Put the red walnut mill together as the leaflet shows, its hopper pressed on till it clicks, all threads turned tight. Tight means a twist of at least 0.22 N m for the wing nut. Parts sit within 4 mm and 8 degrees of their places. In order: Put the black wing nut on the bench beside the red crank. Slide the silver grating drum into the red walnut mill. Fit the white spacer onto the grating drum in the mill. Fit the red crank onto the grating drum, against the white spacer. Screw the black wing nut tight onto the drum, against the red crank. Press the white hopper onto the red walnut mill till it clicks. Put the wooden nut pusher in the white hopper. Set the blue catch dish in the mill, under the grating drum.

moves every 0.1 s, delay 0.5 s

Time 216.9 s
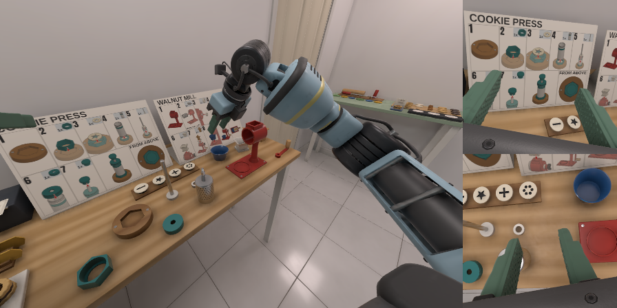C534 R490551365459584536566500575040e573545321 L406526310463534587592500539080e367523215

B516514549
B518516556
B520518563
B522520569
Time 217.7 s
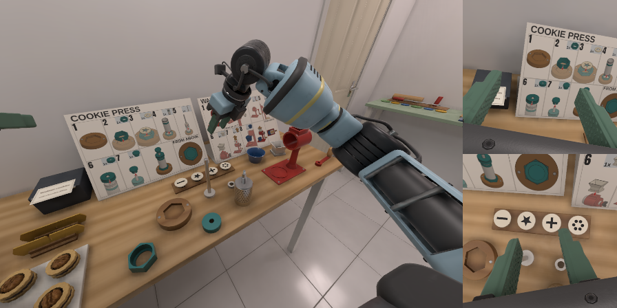C534 R490551365459584536566500575040e573545320 L406526310463534587592500539080e367523214

B525523580
B525523579
B524522576
B522521571
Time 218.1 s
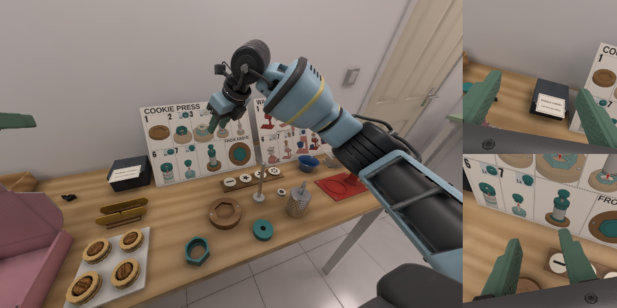C534 R490551365459584536566500575040e573545320 L406526310463534587592500539080e368523214

B520519565
B518517558
B516514551
B514512542
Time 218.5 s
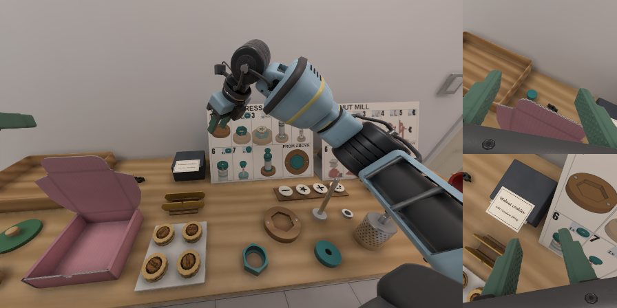C534 R490551365459584536566500575040e578545317 L406526310464534587592500539080e370523217

B511509533
B507506523
B504503513
hold
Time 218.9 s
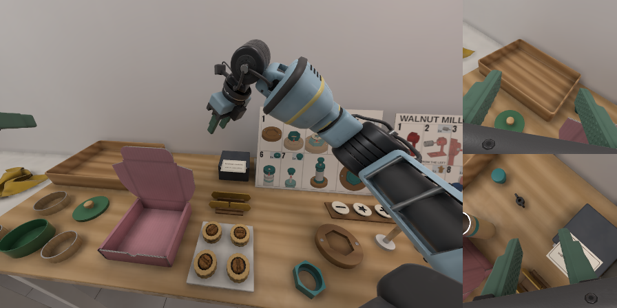C534 R490551365459584536566500575040e576545319 L406526310464534587592500539080e369523217

hold
hold
hold
hold
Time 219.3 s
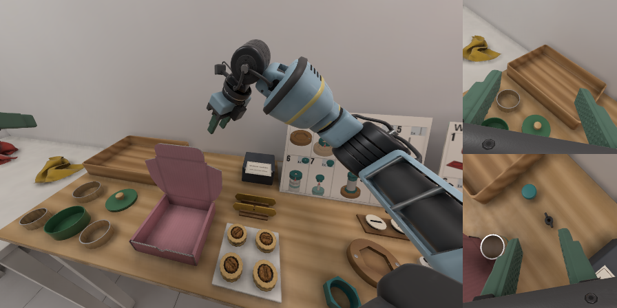C534 R490551365459584536566500575040e573545320 L406526310464534587592500539080e368523215

R499513503500498500500
R499527506500495500500
R499540509500493500500
R499545510500491500500
